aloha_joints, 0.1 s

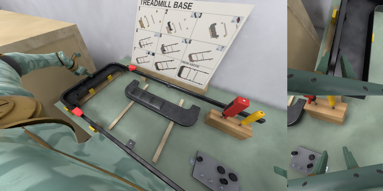R joints -11 65 19 132 -136 88 -25, 405 -354 153, 43 25 -87, 50 -86 1, 40. L joints 84 86 -106 56 -61 48 -62, 432 720 85, 50 0 -86, 0 -100 -1, 30. Torso joints 302. Base. Head 32 50. Camera 145 41 553, 54 34 -77, 53 -85 0
[1.467, 1.494, -1.845, 0.976, -1.060, 0.838, -1.076, 0.27, -0.190, 1.140, 0.325, 2.302, -2.371, 1.528, -0.429, 0.37, 0.302, 0.000, 0.000, 0.000, 0.560, 0.873]

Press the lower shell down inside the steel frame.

[1.489, 1.526, -1.834, 1.013, -1.114, 0.856, -1.048, 0.27, -0.190, 1.140, 0.327, 2.302, -2.370, 1.529, -0.430, 0.37, 0.302, 0.000, 0.000, 0.000, 0.558, 0.873]
